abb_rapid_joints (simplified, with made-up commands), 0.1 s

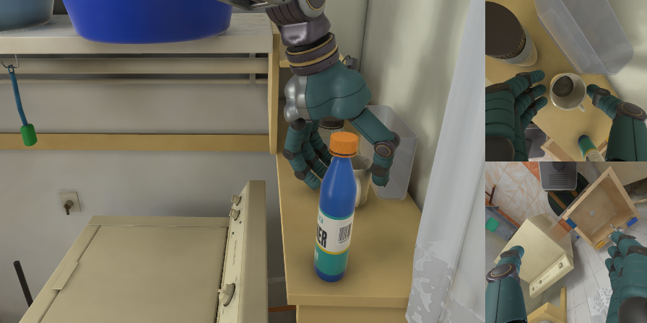R joints -37 36 -5 80 -14 76 -53, 640 106 233, 0 0 -100, 0 100 0, 202, tips 0 -119 232, 37 116 235, 0 116 235, -37 116 235. L joints 54 38 -40 56 33 52 97, 294 1127 67, 17 34 -93, 97 10 21, 97, tips 0 64 231, 37 -61 235, 0 -62 235, -37 -61 234. Torso joints 432. Camera 659 514 425, -67 60 -44, 67 74 -1
T_ROB_R: MoveAbsJ [-36.5,35.9,-5.4,79.9,-14.2,75.5,-53.2], v10, fine, tool0;
T_ROB_R: g_MoveTo 201.7;
T_ROB_R: Set_thumb [0.0,-119.0,232.1];
T_ROB_R: Set_index [36.8,116.3,234.7];
T_ROB_R: Set_middle [0.0,116.3,234.7];
T_ROB_R: Set_ring [-36.8,116.3,234.7];
T_ROB_L: MoveAbsJ [54.1,38.1,-39.9,56.5,32.5,52.3,96.5], v10, fine, tool0;
T_ROB_L: g_MoveTo 97.3;
T_ROB_L: Set_thumb [0.0,63.8,231.5];
T_ROB_L: Set_index [36.8,-61.5,234.8];
T_ROB_L: Set_middle [0.0,-61.8,234.5];
T_ROB_L: Set_ring [-36.8,-61.4,234.5];
Set_torso [432.3];

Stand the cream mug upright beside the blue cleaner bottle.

T_ROB_L: g_MoveTo 84.6;
T_ROB_L: Set_thumb [0.0,55.8,231.5];
T_ROB_L: Set_index [36.9,-53.5,234.8];
T_ROB_L: Set_middle [0.0,-53.8,234.5];
T_ROB_L: Set_ring [-36.9,-53.4,234.4];
